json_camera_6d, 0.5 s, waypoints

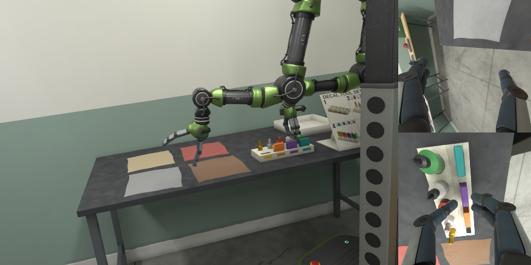R 454 6 1469, 16 96 22, 20 19 -96, 24, tips 0 -22 146, 12 20 147, -12 20 146. L -74 80 1188, -62 77 15, 78 59 21, 126, tips 0 75 145, 12 -74 147, -12 -74 147. Base. Camera 1331, -12 -96 -25
{"right": {"position": [0.454, 0.006, 1.469], "rotation": [0.967, -0.197, 0.161, 0.199, 0.190, -0.962], "gripper": 0.024, "thumb": [0.000, -0.022, 0.146], "index": [0.012, 0.020, 0.147], "middle": [-0.012, 0.020, 0.146]}, "left": {"position": [-0.074, 0.080, 1.188], "rotation": [-0.075, -0.245, 0.967, 0.783, 0.586, 0.209], "gripper": 0.126, "thumb": [0.000, 0.075, 0.145], "index": [0.012, -0.074, 0.147], "middle": [-0.012, -0.074, 0.147]}, "base": [0.000, 0.000, 0.000]}

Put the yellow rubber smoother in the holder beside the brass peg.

{"right": {"position": [0.456, -0.080, 1.520], "rotation": [0.988, -0.152, -0.001, 0.037, 0.243, -0.969], "gripper": 0.027, "thumb": [0.000, -0.023, 0.146], "index": [0.012, 0.021, 0.147], "middle": [-0.012, 0.022, 0.146]}, "left": {"position": [-0.074, 0.079, 1.189], "rotation": [-0.074, -0.241, 0.968, 0.787, 0.582, 0.205], "gripper": 0.126, "thumb": [0.000, 0.075, 0.145], "index": [0.012, -0.074, 0.147], "middle": [-0.012, -0.074, 0.147]}, "base": [0.000, 0.000, 0.000]}
